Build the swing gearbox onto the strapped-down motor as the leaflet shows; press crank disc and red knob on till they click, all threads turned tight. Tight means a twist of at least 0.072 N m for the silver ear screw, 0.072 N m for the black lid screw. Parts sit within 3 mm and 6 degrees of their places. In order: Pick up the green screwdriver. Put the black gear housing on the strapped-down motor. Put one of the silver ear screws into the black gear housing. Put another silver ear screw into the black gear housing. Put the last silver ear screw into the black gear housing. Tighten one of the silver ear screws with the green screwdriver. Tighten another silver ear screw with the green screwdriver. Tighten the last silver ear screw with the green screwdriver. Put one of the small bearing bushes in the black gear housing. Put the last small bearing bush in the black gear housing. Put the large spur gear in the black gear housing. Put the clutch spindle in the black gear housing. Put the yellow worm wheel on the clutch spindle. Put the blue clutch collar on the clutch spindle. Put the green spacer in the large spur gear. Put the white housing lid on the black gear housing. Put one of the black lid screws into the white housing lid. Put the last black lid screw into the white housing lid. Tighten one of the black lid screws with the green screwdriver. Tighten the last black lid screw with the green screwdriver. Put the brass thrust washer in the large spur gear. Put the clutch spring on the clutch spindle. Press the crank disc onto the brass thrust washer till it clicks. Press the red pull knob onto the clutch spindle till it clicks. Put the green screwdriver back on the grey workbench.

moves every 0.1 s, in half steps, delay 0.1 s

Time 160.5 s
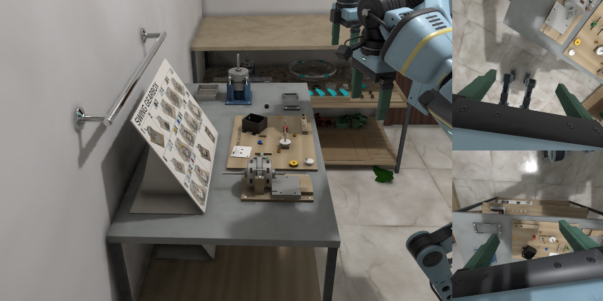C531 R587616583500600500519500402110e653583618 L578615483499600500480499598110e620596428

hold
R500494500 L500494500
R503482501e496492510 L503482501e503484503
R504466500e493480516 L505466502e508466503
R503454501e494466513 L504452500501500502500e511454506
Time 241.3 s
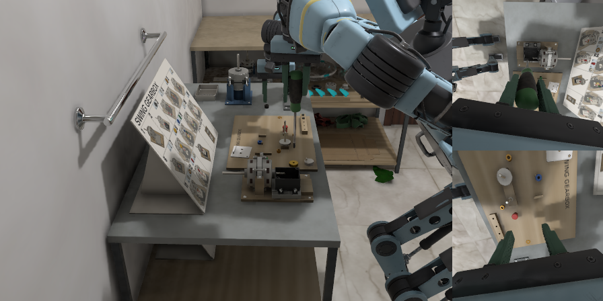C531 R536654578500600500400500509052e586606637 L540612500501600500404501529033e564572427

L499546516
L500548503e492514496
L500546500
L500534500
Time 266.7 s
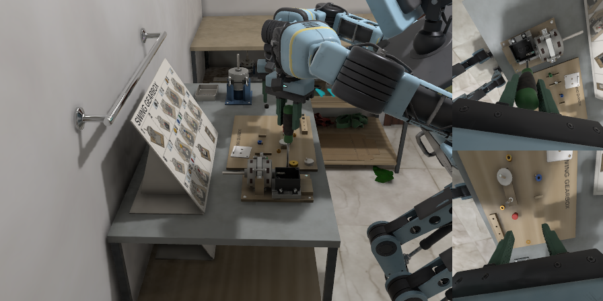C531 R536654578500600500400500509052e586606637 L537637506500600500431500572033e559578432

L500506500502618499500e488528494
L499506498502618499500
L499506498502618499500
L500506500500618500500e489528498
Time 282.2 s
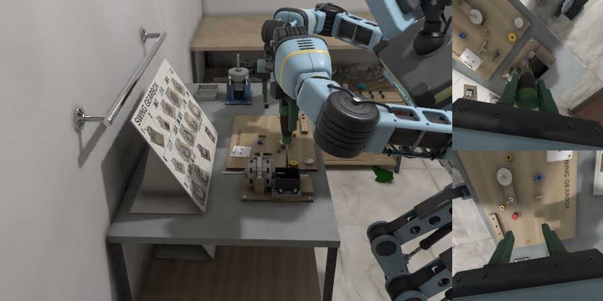C531 R536654578500600500400500509052e586607637 L537637506500600500537500407033e552599432

hold
hold
L500504500500514500500
L500504500500526500500
L500504500500520500500
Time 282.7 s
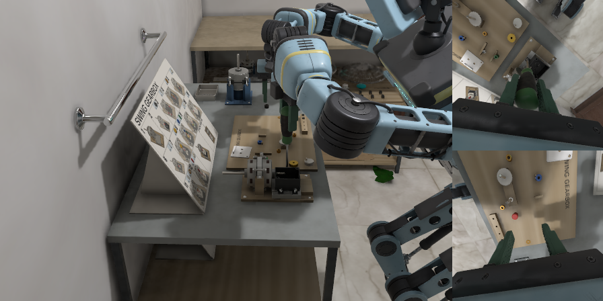C531 R536654578500600500400500509052e586607637 L537637506500600500534500406033e552599432

hold
hold
hold
L498504501500514500500
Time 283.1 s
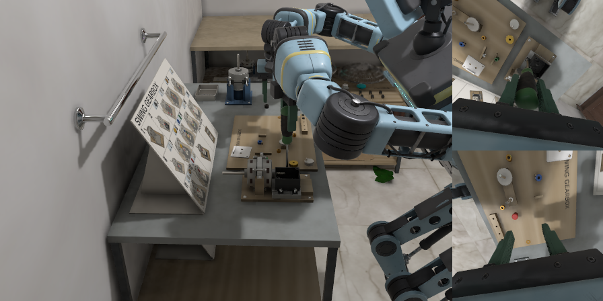C531 R536654578500600500400500509052e586607637 L537637506500600500526500403033e552600432

L498504501500526500500
L500504500500520500500
hold
L499504498
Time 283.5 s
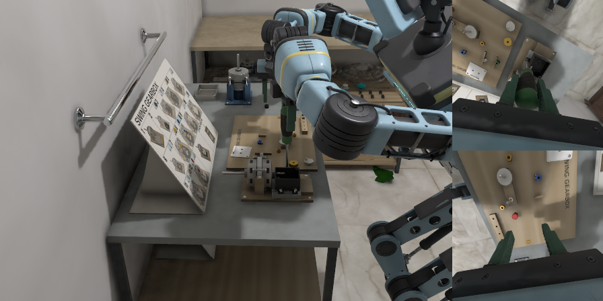C531 R536654578500600500400500509052e586607637 L537637506500600500514500401033e552600432

hold
hold
hold
hold
L500504500500518500500e500500500
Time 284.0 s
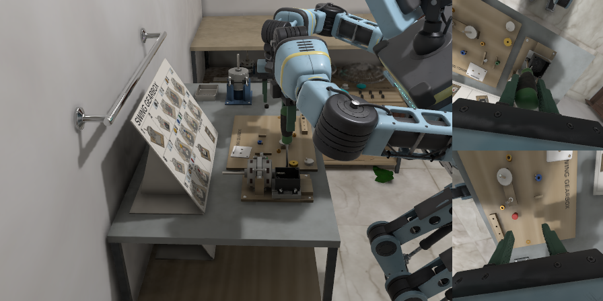C531 R536654578500600500400500509052e586607637 L537637506500600500513500401033e552600432

L498504501500532500500
L498504501500524500500
L500504500500510500500
hold
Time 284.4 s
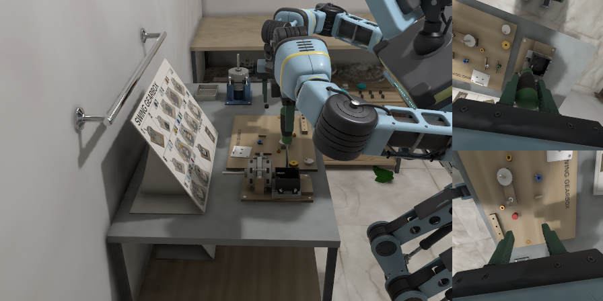C531 R536654578500600500400500509052e586607637 L537637506500600500499500400033e552601432

hold
hold
hold
L498504501500514500500e503486498
L498504501500526500500e505480494
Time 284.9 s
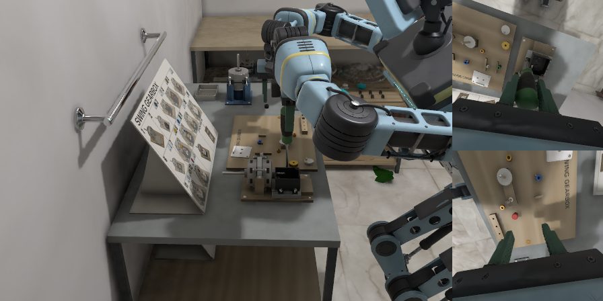C531 R536654578500600500400500509052e586607637 L537637506500600500497500400033e552601432

L499504498500520500500
hold
hold
hold
